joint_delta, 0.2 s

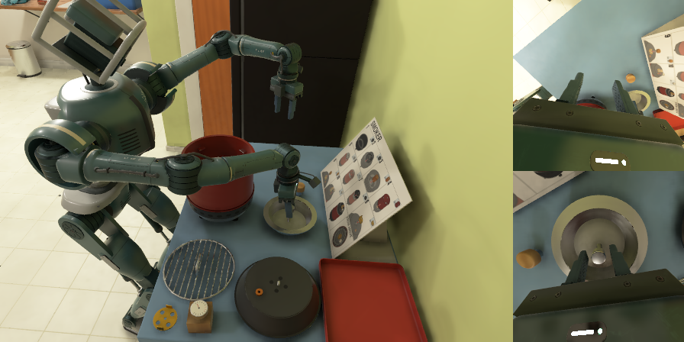R joints 88 -4 -100 41 -90 77 -133, 611 10 61, 15 -1 -99, 0 -100 1, 40. L joints 118 45 -109 78 -71 96 -92, 524 301 250, -1 0 -100, 84 -54 -1, 54. Torso joints 343. Base. Camera 660 -734 803, -17 76 -62, 97 24 2

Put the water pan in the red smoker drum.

R500500500500500500500460 B500500500
